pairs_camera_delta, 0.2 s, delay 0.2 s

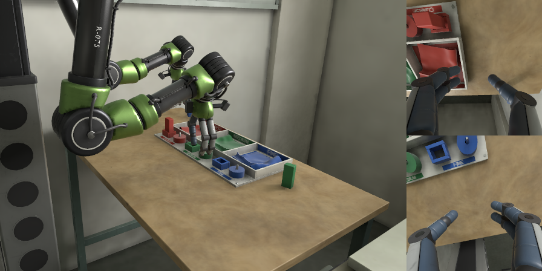R -11 27 988, -4 93 35, 45 33 -83, 60, tips 0 -39 145, 12 38 147, -12 38 146. L -105 -156 1483, 5 93 36, -45 -31 84, 50, tips 0 34 146, 12 -33 146, -12 -33 147. Base. Camera 513, 4 -93 -35

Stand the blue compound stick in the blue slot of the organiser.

R: position x=+0 y=+0 z=+0 grip=+1 thumb thumb_x=+0 thumb_y=+0 thumb_z=+0 index index_x=+0 index_y=+0 index_z=+0 middle middle_x=+0 middle_y=+1 middle_z=+0 | L: position x=+28 y=-37 z=+121 rotation rx=+2.9 ry=+9.2 rz=-1.1 grip=-1 thumb thumb_x=+0 thumb_y=+0 thumb_z=+0 index index_x=+0 index_y=+0 index_z=+0 middle middle_x=+0 middle_y=+0 middle_z=+0 | base forward=+0 left=+0 turn_left=+0.0
